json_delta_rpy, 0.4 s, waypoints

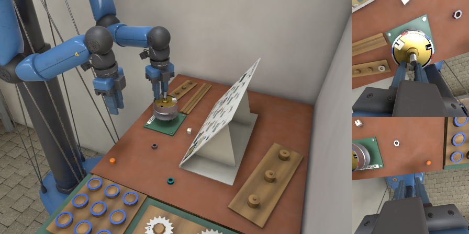R 357 -179 175, 9 2 -100, -5 -100 -2, 24. L 428 26 113, 0 0 -100, -62 -78 0, 23. Base. Camera 752 -804 704, -24 75 -62, 95 31 1

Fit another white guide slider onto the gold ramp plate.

{"right": {"position": {"x": 0.1, "y": 0.0, "z": 0.0}}, "left": {"position": {"x": -0.6, "y": 0.8, "z": 8.7}, "grip": 0.33}}
